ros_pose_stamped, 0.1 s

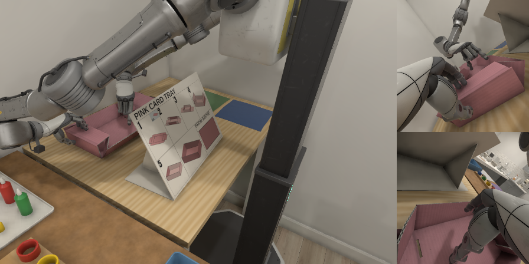R 504 90 72, -9 11 -99, -66 74 14, 68, tips 9 -6 134, 16 108 135, 7 47 80, -11 44 71. L 566 294 65, 1 -59 -81, -1 81 -59, 48, tips 13 -19 134, 25 -83 136, 7 -84 135, -11 -83 131. Base. Camera -196 785 630, 40 -74 -54, -86 -51 7
right_pose: {position: {x: 0.5039, y: 0.0897, z: 0.0719}, orientation: {x: 0.357, y: -0.931, z: -0.068, w: 0.022}}
right_gripper: {position: 0.0676}
right_thumb: {thumb_x: 0.0093, thumb_y: -0.0063, thumb_z: 0.1341}
right_index: {index_x: 0.0159, index_y: 0.1079, index_z: 0.1354}
right_middle: {middle_x: 0.0069, middle_y: 0.0471, middle_z: 0.0799}
right_ring: {ring_x: -0.0109, ring_y: 0.0438, ring_z: 0.0708}
left_pose: {position: {x: 0.5664, y: 0.2939, z: 0.0647}, orientation: {x: -0.008, y: 0.952, z: -0.307, w: 0.001}}
left_gripper: {position: 0.0482}
left_thumb: {thumb_x: 0.0134, thumb_y: -0.0193, thumb_z: 0.1340}
left_index: {index_x: 0.0251, index_y: -0.0833, index_z: 0.1356}
left_middle: {middle_x: 0.0065, middle_y: -0.0840, middle_z: 0.1355}
left_ring: {ring_x: -0.0111, ring_y: -0.0832, ring_z: 0.1312}
base: {forward: 0.0000, left: 0.0000, turn_left: 0.000}

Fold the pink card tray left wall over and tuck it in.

right_pose: {position: {x: 0.4728, y: 0.0888, z: 0.0730}, orientation: {x: 0.396, y: -0.913, z: -0.094, w: 0.044}}
right_gripper: {position: 0.0703}
right_thumb: {thumb_x: 0.0086, thumb_y: -0.0085, thumb_z: 0.1331}
right_index: {index_x: 0.0159, index_y: 0.1089, index_z: 0.1354}
right_middle: {middle_x: 0.0069, middle_y: 0.0472, middle_z: 0.0792}
right_ring: {ring_x: -0.0109, ring_y: 0.0438, ring_z: 0.0709}
left_pose: {position: {x: 0.5667, y: 0.2938, z: 0.0643}, orientation: {x: -0.008, y: 0.952, z: -0.307, w: 0.001}}
left_gripper: {position: 0.0483}
left_thumb: {thumb_x: 0.0136, thumb_y: -0.0192, thumb_z: 0.1340}
left_index: {index_x: 0.0251, index_y: -0.0831, index_z: 0.1356}
left_middle: {middle_x: 0.0065, middle_y: -0.0840, middle_z: 0.1358}
left_ring: {ring_x: -0.0111, ring_y: -0.0837, ring_z: 0.1311}
base: {forward: 0.0001, left: 0.0001, turn_left: 0.000}
